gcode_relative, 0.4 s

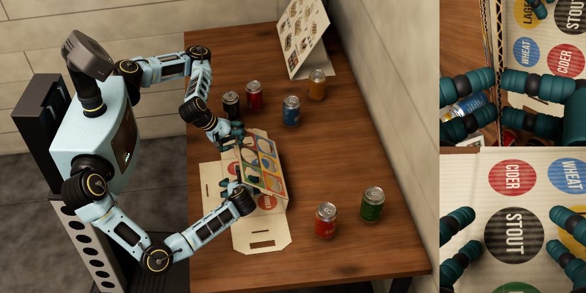R 435 72 26, -15 80 -58, 98 19 0, 64, tips 19 -40 124, 19 40 124, -19 41 124, -19 -39 124. L 433 136 156, 57 12 -82, -80 -17 -58, 0, tips 19 -4 106, 19 -20 108, -19 -20 109, -19 -4 104. Base. Camera 616 -998 1353, -15 68 -72, 99 11 -9

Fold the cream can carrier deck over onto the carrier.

T1 G91 G1 X1.8 Y-48.8 Z19.7 A-1.8 B1.7 C-3.0 S31.3
T1 M100 (thumb) 0.0 18.4 -14.2
T1 M100 (index) 0.0 -17.3 -14.4
T1 M100 (middle) 0.0 -23.9 -14.1
T1 M100 (ring) 0.0 18.9 -15.5
T2 G91 G1 X-3.3 Y-0.3 Z-7.0 A0.3 B-0.7 C0.1 S0.2
